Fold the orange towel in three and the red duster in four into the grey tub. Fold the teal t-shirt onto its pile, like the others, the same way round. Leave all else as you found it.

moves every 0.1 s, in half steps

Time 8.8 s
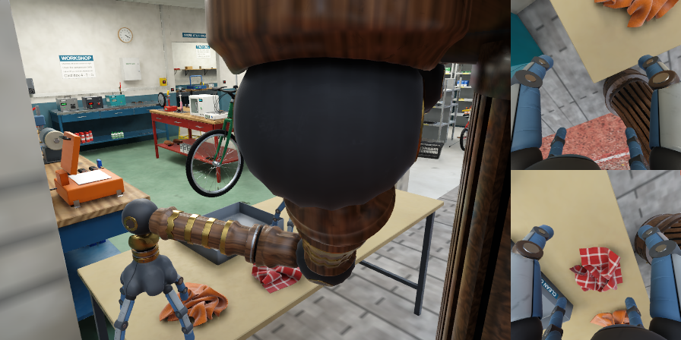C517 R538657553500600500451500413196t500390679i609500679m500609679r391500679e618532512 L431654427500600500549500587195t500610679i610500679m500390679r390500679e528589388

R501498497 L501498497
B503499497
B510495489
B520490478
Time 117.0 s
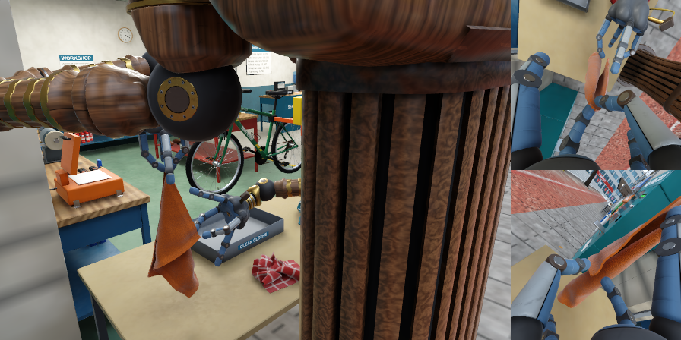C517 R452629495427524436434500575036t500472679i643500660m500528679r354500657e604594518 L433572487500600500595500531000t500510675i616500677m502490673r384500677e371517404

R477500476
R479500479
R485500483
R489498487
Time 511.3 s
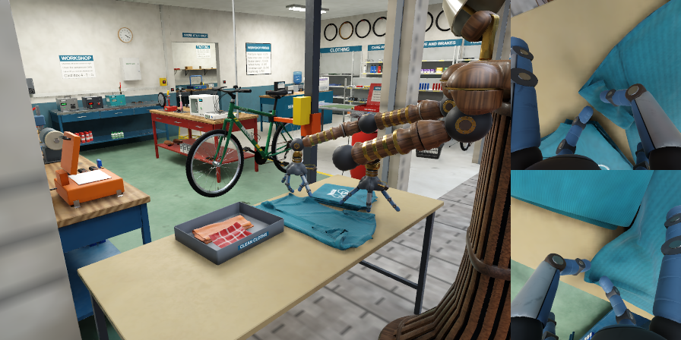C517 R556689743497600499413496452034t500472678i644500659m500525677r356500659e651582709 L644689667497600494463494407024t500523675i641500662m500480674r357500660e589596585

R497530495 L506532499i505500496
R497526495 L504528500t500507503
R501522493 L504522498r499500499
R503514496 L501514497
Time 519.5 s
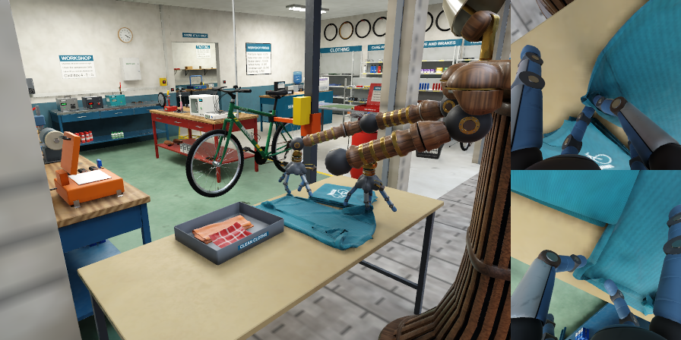C517 R553686738494600498416494446055t500463678i646500658m500537679r354500658e653582711 L640683661505600504452506412000t500506679i629500671m500486681r384500677e579596572

R505498493501498497500
R507498492t500501500m500499500
R505498493m500499500
R506498495
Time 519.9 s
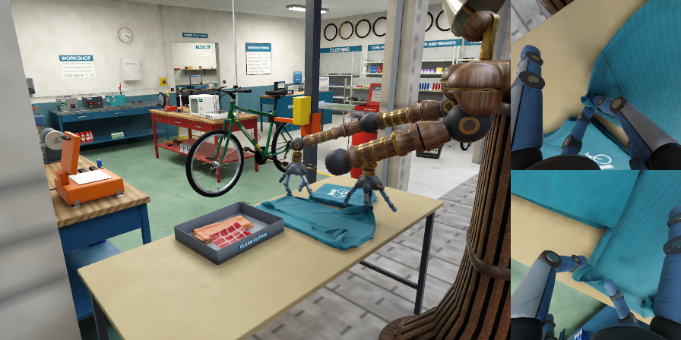C517 R554686737495600498416495446053t500464678i646500658m500536679r354500657e654582711 L640683661505600504452506412000t500506679i629500671m500486681r384500677e579596572

R506498495501498497500
hold
R502496495
hold
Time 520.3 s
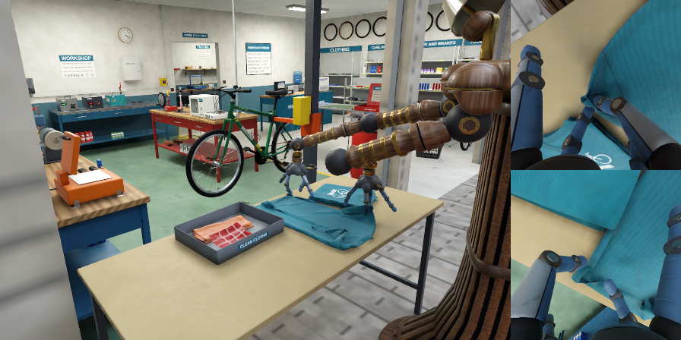C517 R555686736497600498417496445053t500464678i646500658m500536679r354500657e653582711 L640683661505600504452506412000t500506679i629500671m500486681r384500677e579596572

hold
R503500496
R505510496e485506487
R505520493
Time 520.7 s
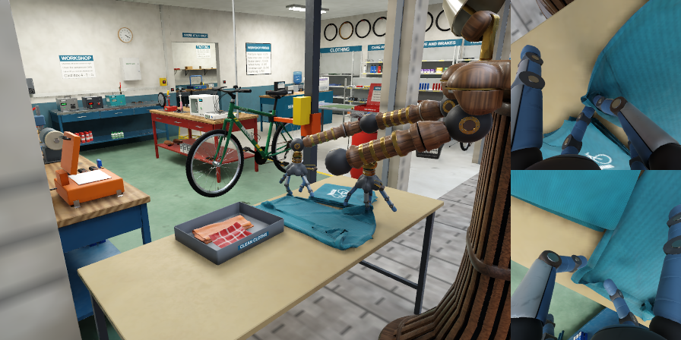C517 R555688736497600498417496445053t500464678i646500658m500536679r354500657e653582711 L640683661505600504452506412000t500506679i629500671m500486681r384500677e579596572

R505524493
R505526491
R505526493
R505526493
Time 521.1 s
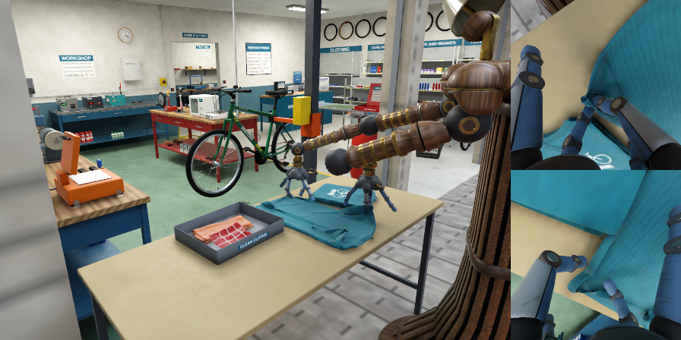C517 R556694735497600498417496445053t500464678i646500658m500536679r354500657e652586709 L640683661505600504452506412000t500506679i629500671m500486681r384500677e579596572

R504514494
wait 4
R503498496t500500501
hold
hold
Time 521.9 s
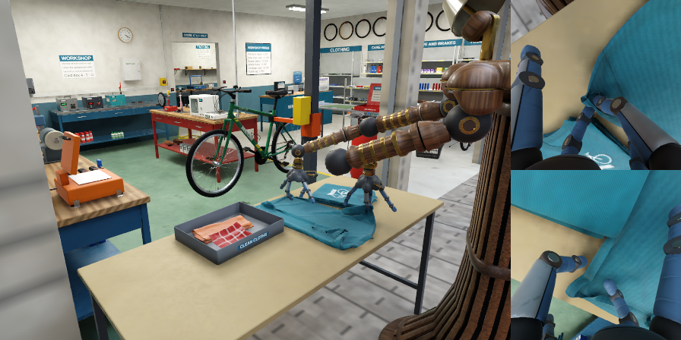C517 R556696735497600498417496445051t500465679i646500658m500536679r354500657e652587708 L640683661505600504452506412000t500506679i629500671m500486681r384500677e579596572

R503500496
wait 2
Rt500505500m500495500
R499498494
R496498493t500505500m500495500
R496498493t500505500m500495500
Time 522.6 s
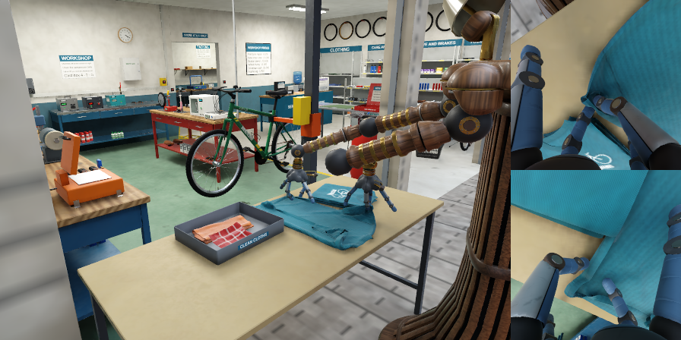C517 R555696735497600498417496445042t500470679i646500658m500531679r354500657e652587708 L640683661505600504452506412000t500506679i629500671m500486681r384500677e579596572

R497498495t500505500m500495500
R499498494t500505500m500495500
R499498494t500505500m500495500
R496498493t500505500m500495500
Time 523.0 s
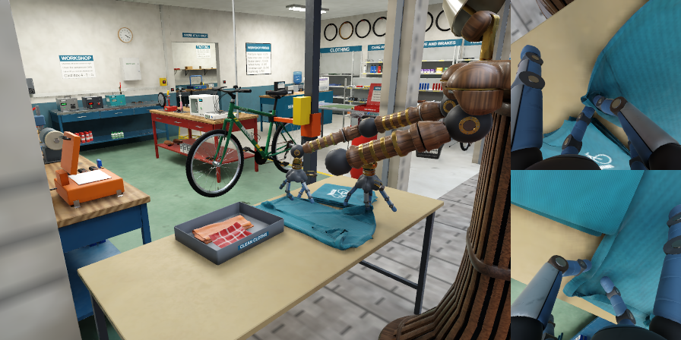C517 R555696734497600498417496445031t500476679i646500658m500526679r354500657e651587707 L640683661505600504452506412000t500506679i629500671m500486681r384500677e579596572

R496500493t500505500m500495500
R498500492t500505500m500495500
R499500494t500505500m500495500
R497500495t500505500m500495500
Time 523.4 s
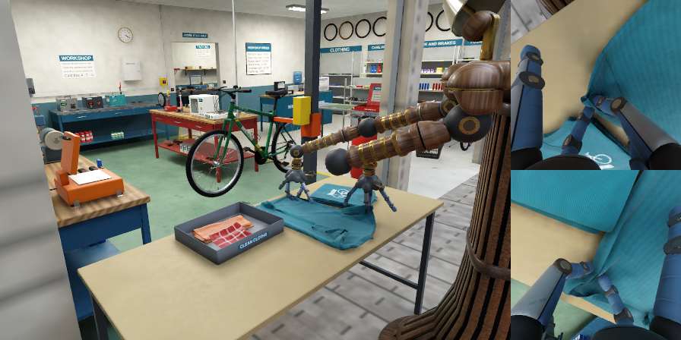C517 R553696733497600498417496445018t500483679i646500658m500520679r354500657e650587706 L640683661505600504452506412000t500506679i629500671m500486681r384500677e579596572

Rt500505500m500495500
R500500496t500505500m500496500
R499498494t500505500m500496500
R499500494t500505500m500496500
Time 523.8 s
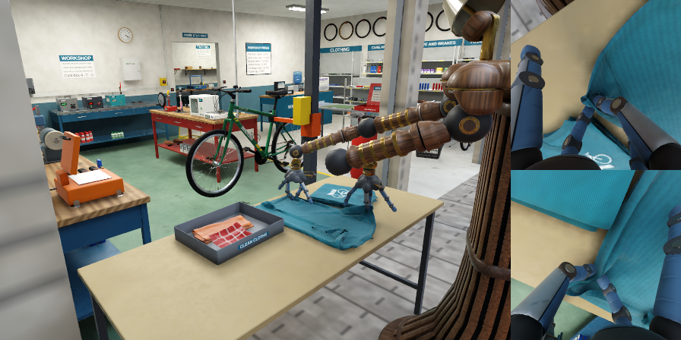C517 R552696733496600498417496445006t500488679i646500658m500514678r354500657e649588705 L640683661505600504452506412000t500506679i629500671m500486681r384500677e579596572

R497500495t500505500m500496500
R499500494t500505500m500496500
R499500494t500506500m500495500
Rt500508496m500491496r501500501
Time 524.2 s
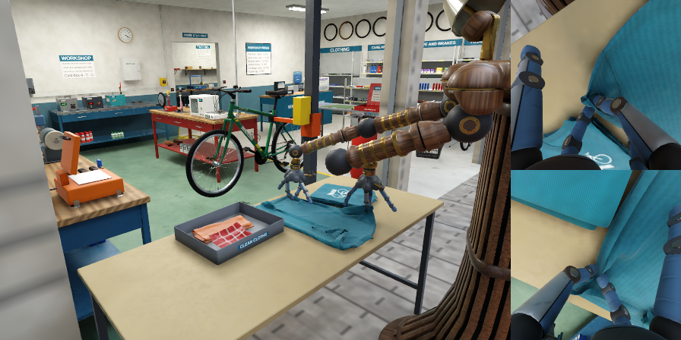C517 R552696733497600498417496445003t500491681i646500658m500513680r354500657e648587704 L640683661505600504452506413000t500506679i629500671m500486681r384500677e579596572

Rt500520487i494500505m500473483r505500504
Rt500531477i492500506m500459468r508500506
Rt500535475i492500506m500456464r508500506
Ri492500506r508500506
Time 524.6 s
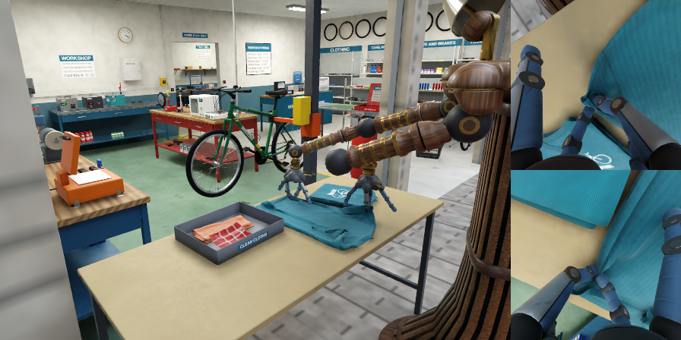C517 R551696732496600498417496445001t500491680i639500663m501512680r361500663e648587704 L640683661505600504452506412000t500506679i629500671m500486681r384500677e579596572

Ri492500506r508500506
Ri492500505r508500505
Ri492500505r508500505
Ri492500505r508500505
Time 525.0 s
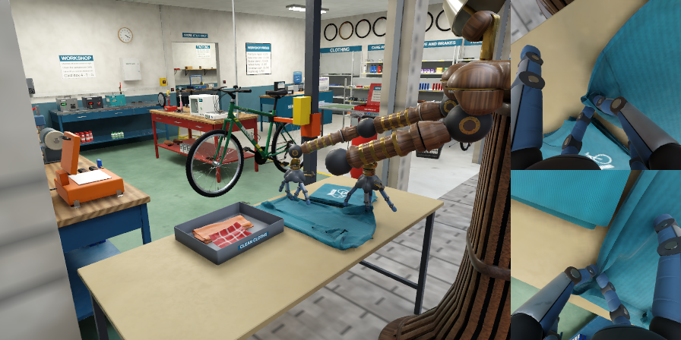C517 R552696732496600498417496445001t500492681i629500669m501512680r370500669e648587704 L640683661505600504452506412000t500506679i629500671m500486681r384500677e579596572

Ri492500505r507500504
Ri492500504r507500504
Ri491500504r507500504
R502492495502500499500i493500503r506500503 L497488495502502499500
